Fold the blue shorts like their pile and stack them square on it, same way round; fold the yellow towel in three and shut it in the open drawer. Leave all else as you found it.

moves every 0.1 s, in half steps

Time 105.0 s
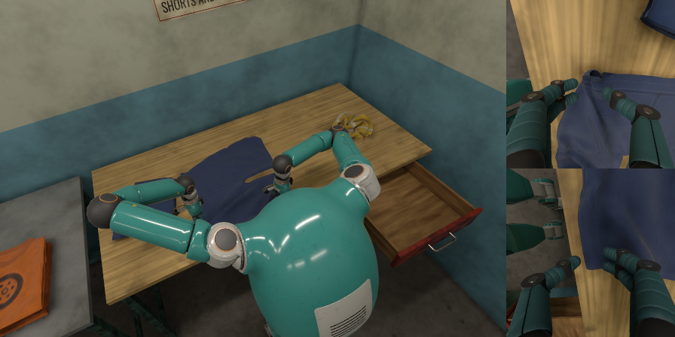C547 R509751430500600500458500591028t500478643i512523645m488523645e569703474 L423752413500600500457500590036t500527645i512473646m488473647e387653360

R482538494 L503538500500500500500
R489538496 L503538500m500499500
R496536498 L502534499
R500532500 L499530498
R503528500500498500500 L500524500
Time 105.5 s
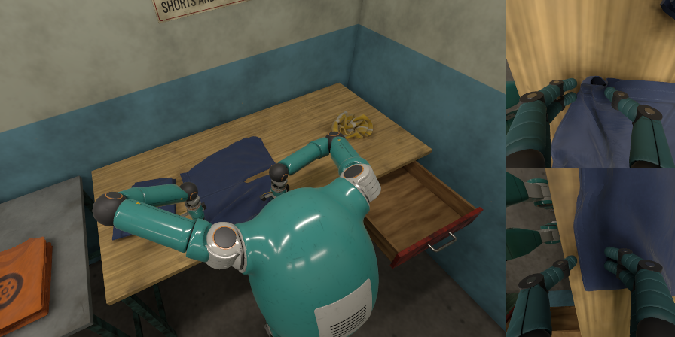C547 R507760430500600500458500591040t500471645i512528647m488528647e568709472 L423761413500600500457500590040t500530646i512472647m488472647e387658365

R502516499 L500514500
R500506500
Rm500501500
hold
Rm500500501 L500502500t500499500i500501500m500501500
Rt500504500i500496500m500496500 Lt500495500i500505500m500505500
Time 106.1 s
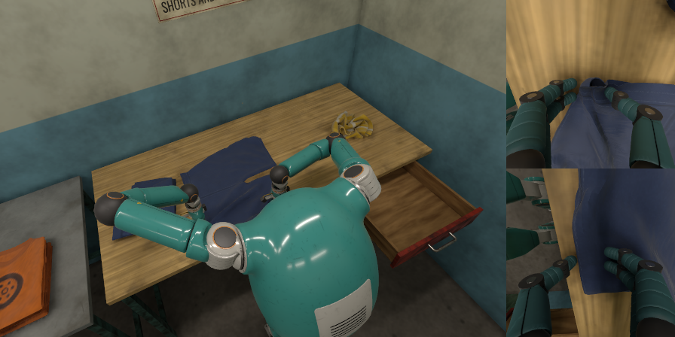C547 R507763430500600501457499590039t500471645i512528646m488527646e568710472 L423763413500600501457499590040t500529645i512473647m488472647e387659366

hold
Rt500504500m500496500 Lt500495500i500505500m500505500
Rt500504500i500496500m500496500 Lt500495500i500505500m500506500
Rt500504500 Lt500495500i500505500m500506500
Rt500504501i500496501m500496501 Lt500495500i500505500m500506500
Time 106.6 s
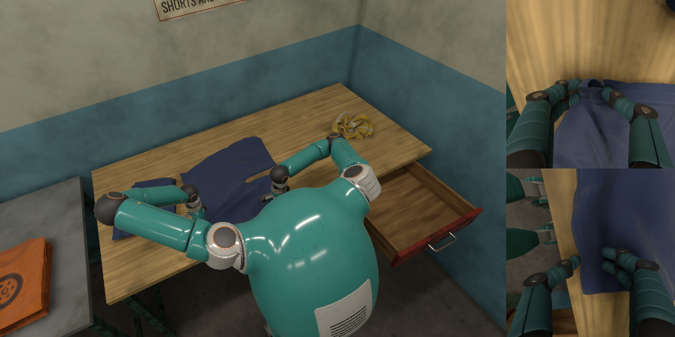C547 R507763430500600501457499590029t500477645i512523646m488523646e568710472 L423763413500600501457499590026t500524646i512480647m488480647e387659366

Rt500504501i500496501 Lt500495500i500505500m500506500
Rt500505500m500496500 Lt500495500i500506500m500506500
Rt500506500i500495500m500495500 Lt500495500i500506500m500506500
Rt500506500i500495500m500495500 Lt500494500i500506500m500506500
Rt500506500i500495500 Lt500494500i500506500m500506500
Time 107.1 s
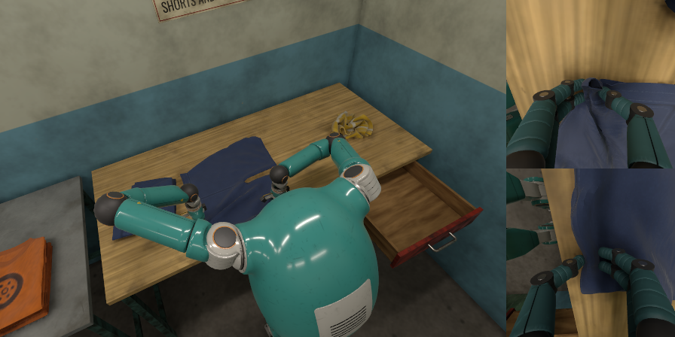C547 R507763430499600501457499590017t500485646i512518646m488518646e568710472 L423763413500600501457499590014t500519646i512487647m488487647e387659366

Rt500506499i500495500m500496500 Lt500499499i500506499m500506499
Rt500506499i500495500m500496500 Li500506499m500507499
Rt500505500m500496500 Li500506499m500507499
Rt500505500i500496500m500496500 Li500505500
Rt500504500i500496500m500496500 Li500505500m500506500
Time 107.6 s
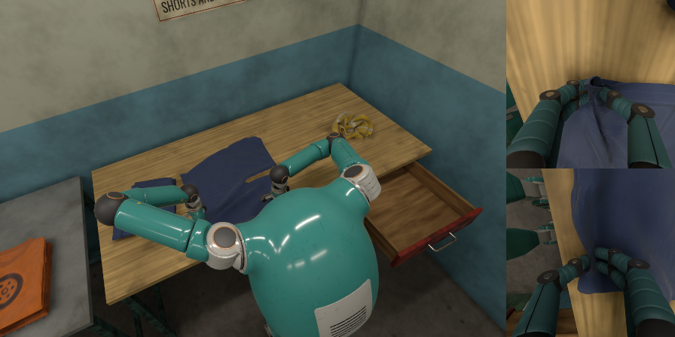C547 R507763430500600501457499590005t500492646i512514646m488514646e568710472 L423763413500600501457499590009t500520645i512494647m488494647e387659366

Rt500505500i500496501m500496501 Lt500500501i500505500m500506500
Rt500505500i500496501 Lt500499500i500501499m500501499
Rt500506499i500495500m500496500 Lt500489497i500508496m500508496
Rt500502499i500498500m500499500 Lt500480492i500515492m500515492
Rt500512494i500491496m500491496 Lt500475488i500518490m500518490
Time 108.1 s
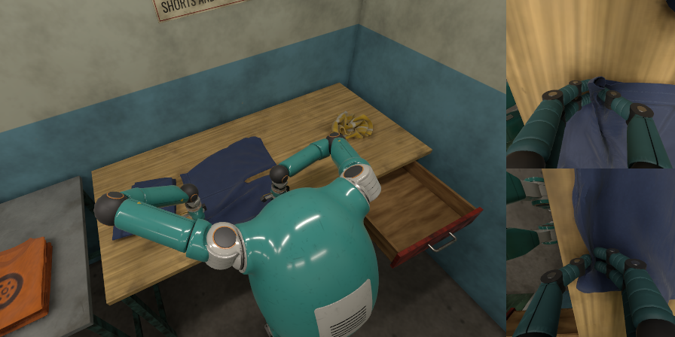C547 R507763430500600501457499590002t500493647i512512647m488513647e568710472 L423763413500600501457499590003t500518645i512498646m488498646e387659366

Rt500520489i500484494m500484494 Lt500477489i500517491
Rt500525485i500480491m500480491
hold
hold
hold
hold
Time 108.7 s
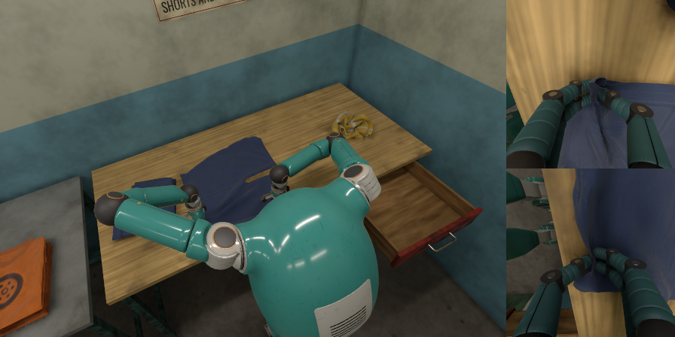C547 R507763430500600500457499590000t500495646i512512647m488512646e568710472 L423763413500600501457499590002t500518645i512498646m488498646e387659366

R500490503 L498492501
R498474510500500500500 L497482505
R493462517 L495476510501500502500
R493458517503500503500 L495476510
R493458519 L495474512501500502500e503482497
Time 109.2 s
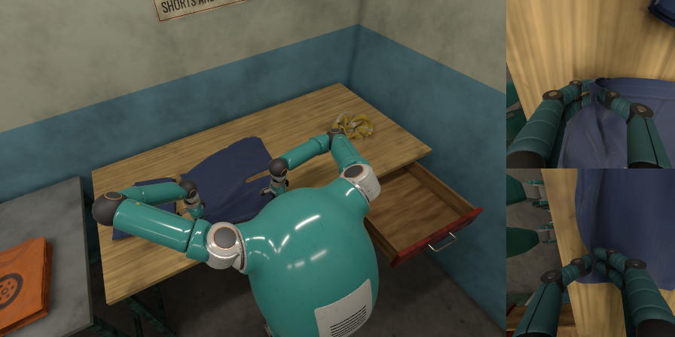C547 R506754433498600502457498590000t500495646i512512647m488511646e568705474 L422758415500600501457499590002t500517645i512498646m488498646e387657364

R491456521503502500500 L493472514
R488454523504502502500 L495472515501500502500
R488454526504500502500 L493474517503500500500
R488452529504500502500 L492470518504500502500
R488452532504500505500 L490470519
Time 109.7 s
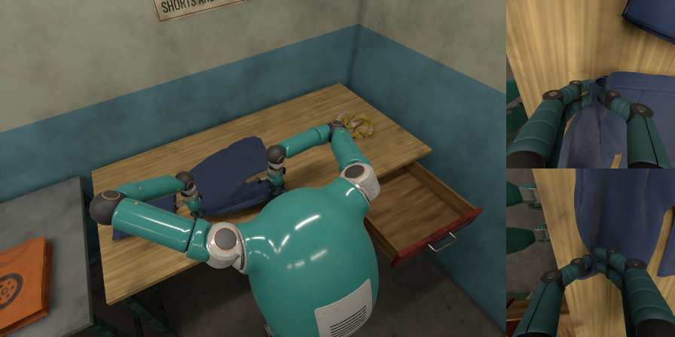C547 R502742440496600505457494590000t500495646i512512647m488511646e567697476 L420750420498600504457496590002t500517645i512498646m488499645e388653363

R485452534505500503500 L490470522503500500500
R485454537505500503500e502448506 L491470523504500502500
R483452541505500503500e507436508 L490472525504500502500
R483454544507500505500e505448503 L488472526504500502500
R483456544507500505500 L487472527504500502500
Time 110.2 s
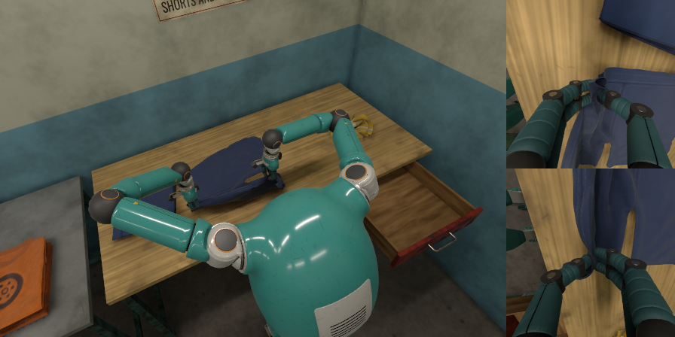C547 R498729451493599511458487590000t500495646i512512647m488511646e568684477 L418742426497600507457492590002t500518645i512498646m488499645e389651362

R480456547507500505500 L487472530505500503500
R480462550508500503500 L487478530505500503500
R478464554510500505500 L485478532505500503500e508490512
R478468557508500506500 L485478534505500503500e508488512
R476472558508500506500 L485480537505500503500
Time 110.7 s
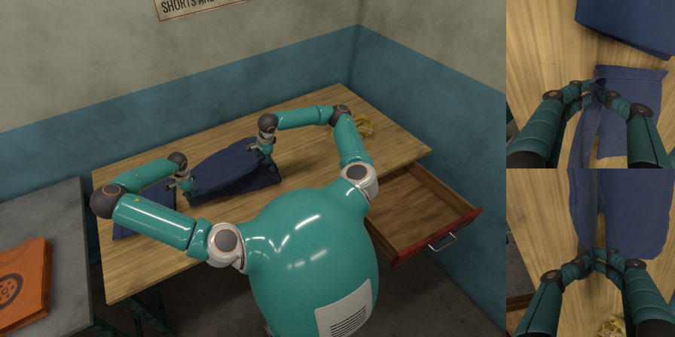C547 R492719466488598517459479589000t500495646i512512647m488511646e569678477 L414735436494599512458487590002t500518645i512498646m488499645e390648364

R476476558510500505500 L483486536505500503500
R475480559510500505500 L483488536505500503500
R476486561510500505500 L482492537505500503500
R476492561511500506500 L483494539505500503500
R474496562511500506500 L483496539507500502500
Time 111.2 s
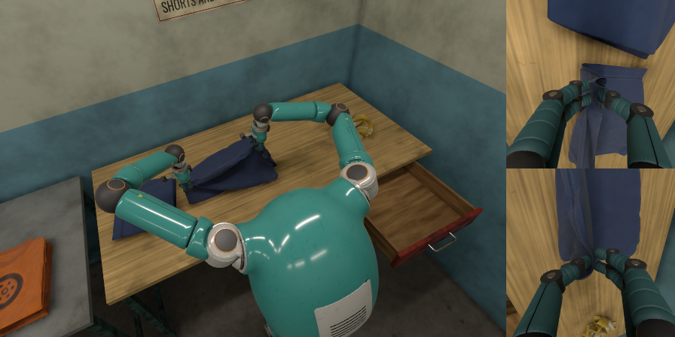C547 R485715482483595526460470586000t500495646i512512647m488511646e567676477 L409733446492598517458481589002t500518645i512498646m488499645e392648369

R476500558508500506500 L483498536507500502500
R486502536505500503500 L490500522
R496502511 L498500507501500502500
R500498500501500502500
hold
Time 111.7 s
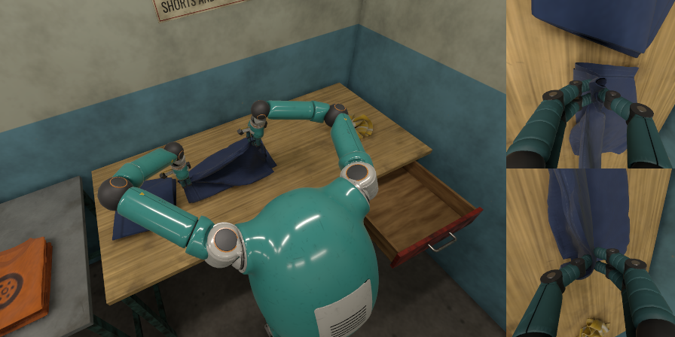C547 R482714489481594529460466585000t500495646i512512647m488511646e565677477 L407732450491598519458479588002t500518645i512498646m488499645e392649372

R500500500
hold
hold
hold
hold
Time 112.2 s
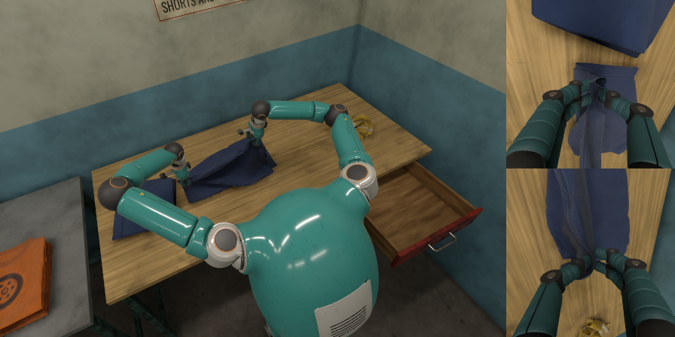C547 R482715489481594529461466585000t500495646i512512647m488511646e566677477 L407733450491598519458479588002t500518645i512498646m488499645e392649372

hold
hold
hold
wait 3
R488504526505500503500 L490504516503498500500
R478508554510500505500 L484506533507498502500e507502520
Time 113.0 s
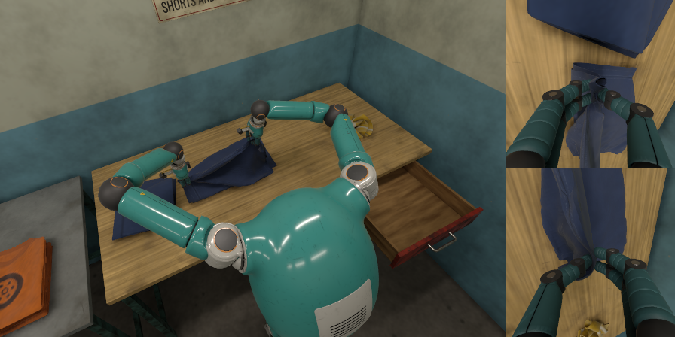C547 R480715492479593531461463584000t500495646i512512647m488511646e565677477 L406733452490597520458477588002t500518645i512498646m488499645e392650372

R474516562510500505500 L482510540505500503500
R476522561510500505500 L483510539505500503500
R478528557510500505500 L485516534505500503500
R479530552508500506500 L485516532508500503500
R480532550508500506500 L485518532
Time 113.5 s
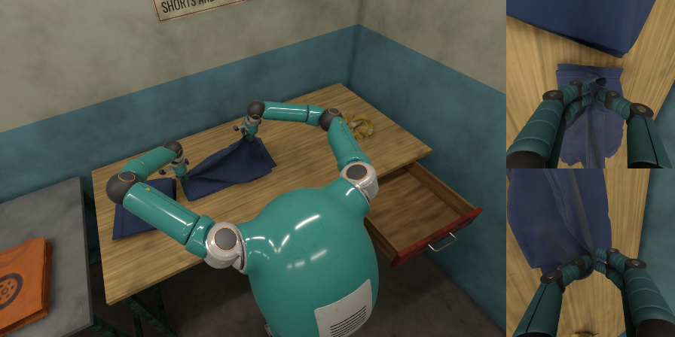C547 R473722508475589538463455582000t500495646i512512647m488511646e561681477 L402737462488596526458471586002t500518645i512498646m488499645e394652379

R481536548508500506500e489516499 L487522530505500503500m500515492
R483540547508500503500 L487524527505500503500
R483542544508500503500 L488524526505500503500
R483544539507500505500 L488524523504500502500
R485544537507500505500 L488526523504500502500
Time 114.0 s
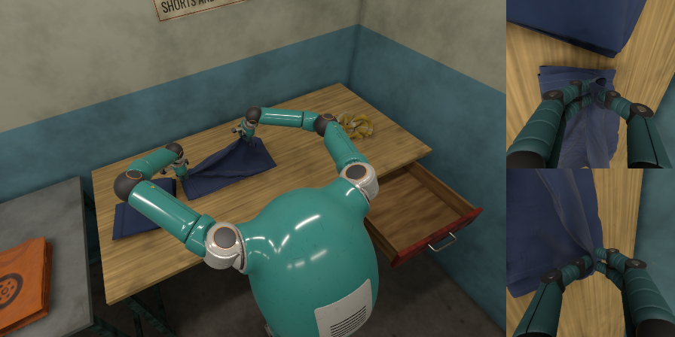C547 R468733520472586543465449579000t500495646i512512647m488511646e557687476 L399743470486595529459468585002t500518645i512498646m488499645e395657384

R486544533505500503500 L490526522
R488546532505500503500 L491526521504500502500
R488546529505500503500 L492526518504500502500
R491546526504500502500 L492526515503500503500
R491542523504500502500 L493526514
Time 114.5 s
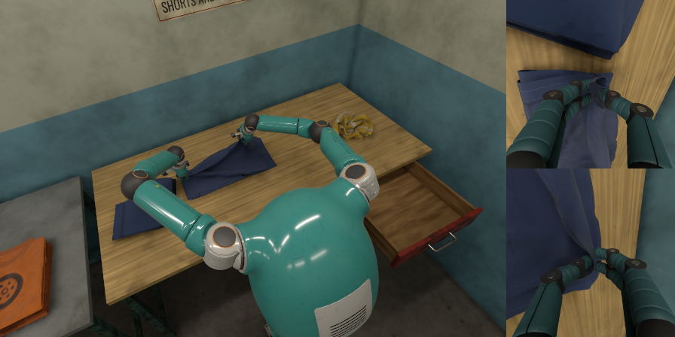C547 R465745529470583547467445576000t500495646i512512647m488511646e552694474 L396751475485594532460465584002t500518645i512498646m488499645e397662389

R491542521503500503500 L492526512503500500500
R493540519504500502500 L494524511503500500500
R493538517504500502500 L495524510
R495536515 L495522510503500503500
R496534514501500502500 L497520508e508506512
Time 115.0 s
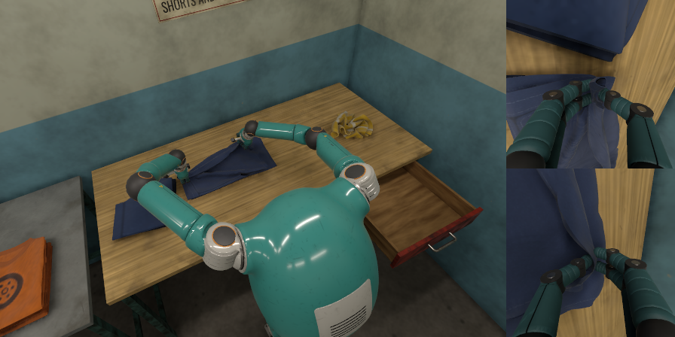C547 R463755533468582548467443575000t500495646i512512647m488511646e548700472 L395757478484593533460463584002t500518645i512498646m488499645e398667392

R497520508 L497510505
R500506503501500502500
hold
hold
R500502500 L502502493
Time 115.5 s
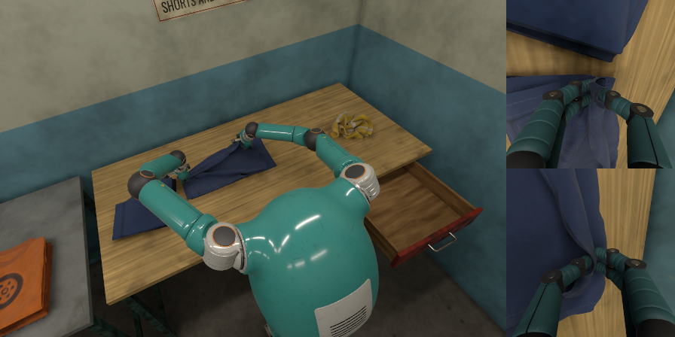C547 R462757534467581549468442575000t500495646i512512647m488511646e547702471 L395758478484593534460463584002t500518645i512498646m488499645e399667393

R501502502 L504502486
R503502500 L504502483
R504502502 L502502485
L499502490
hold
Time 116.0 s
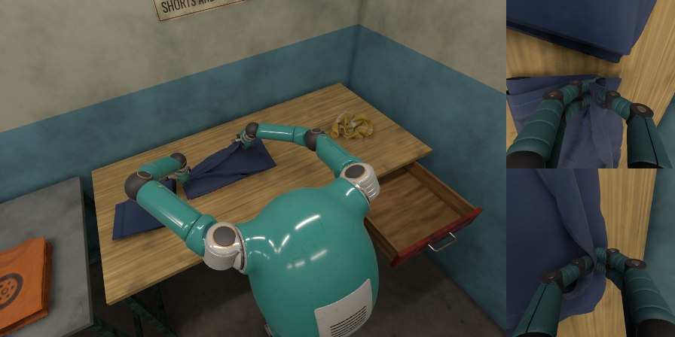C547 R463758534467581549468442575000t500495646i512512647m488511647e548702471 L396759475484593534460462584002t500518645i512498646m488499645e397666391

hold
Rt500523486i500481491m500482492 L499500498
Rt500513492i500488494m500490495 Lt500485493i500506495m500505496
Rt500492498i500504498m500505499 Lt500500499i500488500m500487501
Rt500478500i500515500m500515500 Lt500510501i500478501m500479502
Rt500477501i500518501m500517501 Lt500513501i500478501m500478502
Rt500480501m500514501 Lt500513501i500480501m500478501
